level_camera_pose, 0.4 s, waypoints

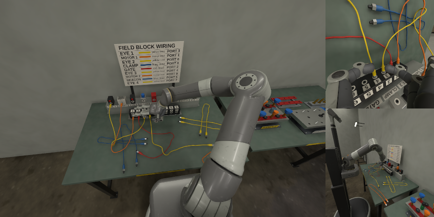R -96 723 569, -49 87 5, -87 -50 4, 24, tips 0 -25 158, 30 124 157, 0 22 160, -30 124 157. Base. Head -8 47. Camera 816, 0 73 68, 100 0 0
R476681392451587505413450504024t500500500i500500500m500500500r500500500 B500500500 E500500

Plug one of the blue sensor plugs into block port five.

R470676380463590522420457542024
